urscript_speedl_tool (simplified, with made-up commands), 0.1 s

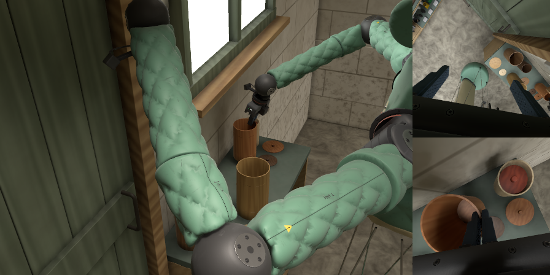R 156 1035 1675, -24 95 21, 64 -1 77, 5. L -127 502 875, 0 100 0, -10 0 99, 110. Camera 1220, -2 55 83, 100 4 0

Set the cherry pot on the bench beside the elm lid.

right: speedl(in_tool([-0.173, -0.019, -0.088, 0.00, 0.00, 0.00]), a=5)
right: rq_move(255)
left: speedl(in_tool([-0.003, -0.004, -0.001, 0.00, 0.00, 0.00]), a=5)
left: rq_move(0)
